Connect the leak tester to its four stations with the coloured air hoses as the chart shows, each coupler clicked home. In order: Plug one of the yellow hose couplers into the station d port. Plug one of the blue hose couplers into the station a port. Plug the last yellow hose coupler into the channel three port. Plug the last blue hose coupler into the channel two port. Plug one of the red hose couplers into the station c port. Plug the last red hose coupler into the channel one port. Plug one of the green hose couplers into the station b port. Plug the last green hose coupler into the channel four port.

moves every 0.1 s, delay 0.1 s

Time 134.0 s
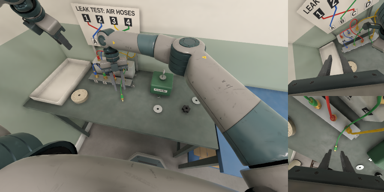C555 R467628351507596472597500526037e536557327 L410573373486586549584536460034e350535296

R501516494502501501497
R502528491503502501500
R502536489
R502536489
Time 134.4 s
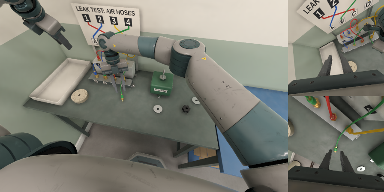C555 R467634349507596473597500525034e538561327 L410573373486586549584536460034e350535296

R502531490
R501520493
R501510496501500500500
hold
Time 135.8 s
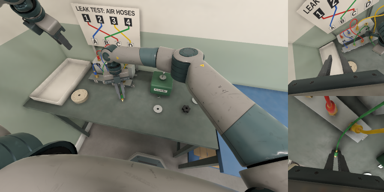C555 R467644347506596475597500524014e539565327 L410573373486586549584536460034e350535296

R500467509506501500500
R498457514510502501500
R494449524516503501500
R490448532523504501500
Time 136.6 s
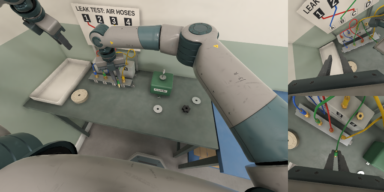C555 R464620362505599511598493516014e541543328 L410573373486586549584536460034e350535296

R495468537535505504500
R498471536535505504500
R502473534535505505500
R506476533535504505500
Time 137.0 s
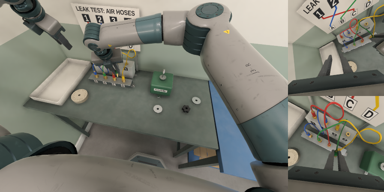C555 R462611374503589546599492508014e542534327 L410573373486586549584536460034e350535296

R513483537535504506500
R519490541534503506500
R524499545530503506500
R525506544524502505500
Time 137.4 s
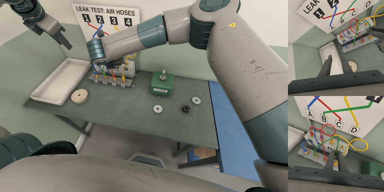C555 R466606386502566575600496501014e545533327 L410573373486586549584536460034e350535297

R522509538517501504500
R517509529512501502500
R511506517
hold
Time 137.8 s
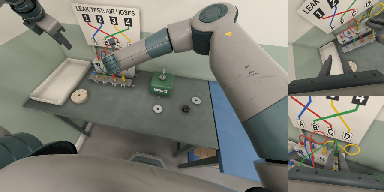C555 R472609398501551586600500499014e548539328 L410573373486586549584536460034e350535296

R503500502502500500500
hold
hold
hold
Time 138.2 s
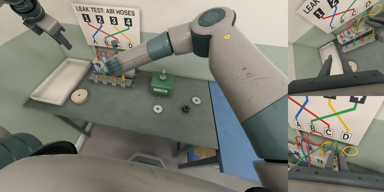C555 R473610399501549587600500499014e549540328 L410573373486586549584536460034e350535296

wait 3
R501498499
hold
hold
R501501499
R500506500
R500512500
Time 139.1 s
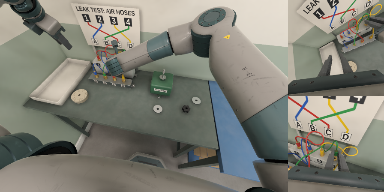C555 R473610399501549587600500499014e549540329 L410573373486586549584536460034e350535296

R500516500
R500517499
R501518498499500500500
R501520499497500500500
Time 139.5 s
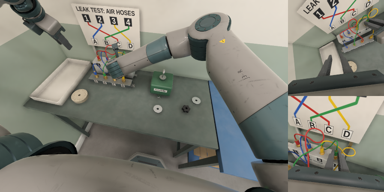C555 R473614400501548588600500499014e548544329 L410573373486586549584536460034e350535297

R501517499496500500500
R501516499495500500500
R501513498495500500500
R501514498
hold
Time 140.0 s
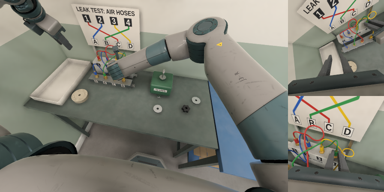C555 R473616400501549587600500499014e547545330 L410573374486586549584536460034e350535297

hold
hold
R501509498
R501504498
R501503498
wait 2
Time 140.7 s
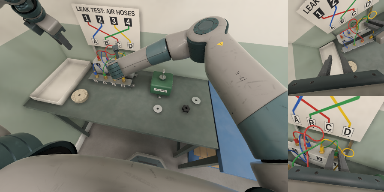C555 R473615400501550586600500499014e548545329 L410573374486586549584536460034e350535297

hold
R501501498
R501500498498500501520
hold
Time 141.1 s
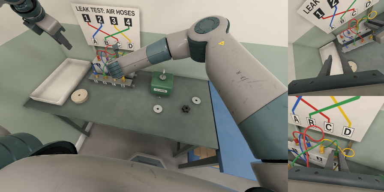C555 R473616399501551586600500499026e548544329 L410573373486586549584536460034e350535296

hold
hold
R501497497
R501492492
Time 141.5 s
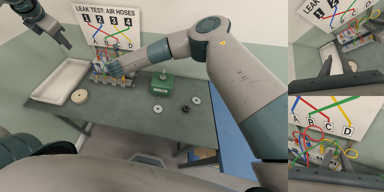C555 R473616399500552585600501499034e549544329 L410573373486586549584536460034e350535296

R501485485
R500475474499500500500
R497467463497500500500e501472497
R490463451493500500500e496466495
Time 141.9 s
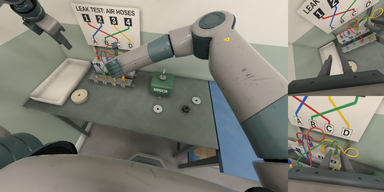C555 R473610393500553585600501499034e550539328 L410573373486586549584536460034e350535296

R482462442487500500500
R473468436480500499500
R466474433475500499500
R463479436474500499500
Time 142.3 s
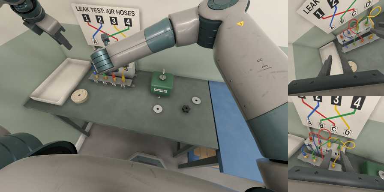C555 R466600375500566575600501499034e547530327 L410573373486586549584536460034e350535296

R464483440475500500500
R471486451479500500500
R478489462484499500500
R487493476490499500500
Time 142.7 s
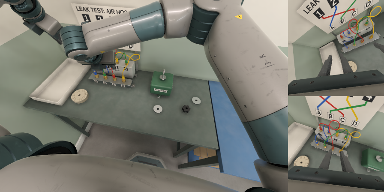C555 R456595359500582557600500499034e540527325 L410573373486586549584536460034e350535297

hold
hold
hold
hold
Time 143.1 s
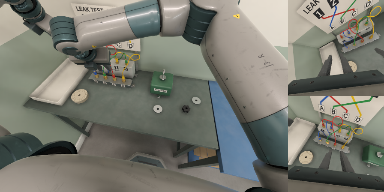C555 R454594356500585553600500500034e538527325 L410573373486586549584536460034e350535296

hold
hold
hold
hold
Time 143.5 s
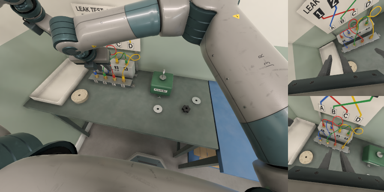C555 R454594356500585553600500500034e538527325 L410573373486586549584536460034e350535296

hold
hold
hold
hold
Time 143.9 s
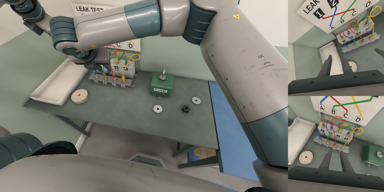C555 R454594356500585553600500500034e538527325 L410573373486586549584536460034e350535296

done
